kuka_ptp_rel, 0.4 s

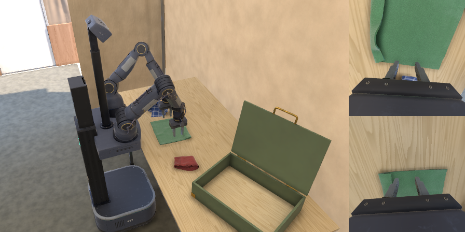R joints 6 38 10 117 -47 36 -46, 404 -189 55, 0 0 -100, -100 3 0, 44. L joints -19 49 6 107 -39 38 -35, 411 37 55, 0 0 -100, -100 3 0, 44. Torso joints 517. Base. Camera -234 -1687 1387, 31 75 -59, 93 -38 0

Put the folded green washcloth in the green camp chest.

R: PTP_REL {A1 -1.97, A2 5.84, A3 -4.08, A4 -0.83, A5 -3.81, A6 -5.28, A7 6.14}
L: PTP_REL {A1 1.17, A2 5.35, A3 -1.53, A4 -2.04, A5 -2.54, A6 -3.69, A7 -1.30}
